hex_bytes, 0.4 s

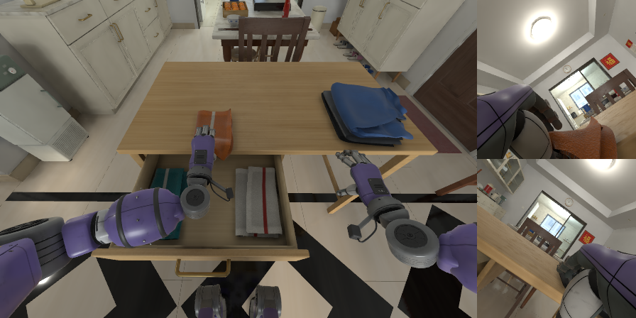R 309 433 254, 1 79 62, 0 -62 79, 96, tips 15 -12 123, 21 105 124, 4 106 125, -12 107 122. L -88 414 368, 0 57 82, 0 82 -57, 37, tips 15 -21 125, 21 -72 126, 4 -74 126, -12 -72 121. Base. Head 0 54. Camera 1214, 0 81 58, 100 0 0

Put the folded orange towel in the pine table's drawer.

8008008008008008000008008008008008008008008008008008008007FF8258057F3800800C718017C5801800861800800860800800841800800800800800800
